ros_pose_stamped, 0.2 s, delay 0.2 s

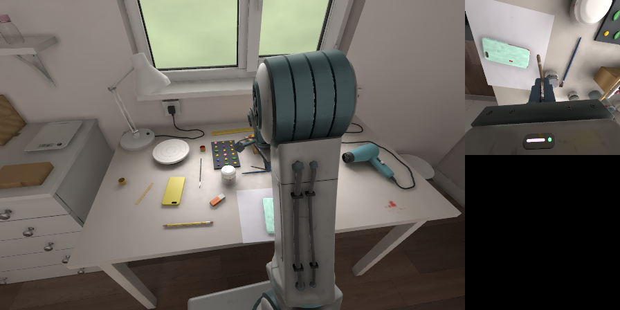R 490 -96 887, 3 -21 -98, 99 17 -1, 5. Base. Head -11 42. Camera 5 134 1421, 72 -14 -67, -20 -98 0
pose: {position: {x: 0.4904, y: -0.0957, z: 0.8867}, orientation: {x: 0.640, y: 0.761, z: -0.072, w: 0.079}}
gripper: {position: 0.0050}
base: {forward: 0.0000, left: 0.0000, turn_left: 0.000}
head: {pan: -0.197, tilt: 0.740}

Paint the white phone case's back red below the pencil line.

pose: {position: {x: 0.4910, y: -0.1034, z: 0.8425}, orientation: {x: 0.766, y: 0.595, z: -0.195, w: 0.145}}
gripper: {position: 0.0004}
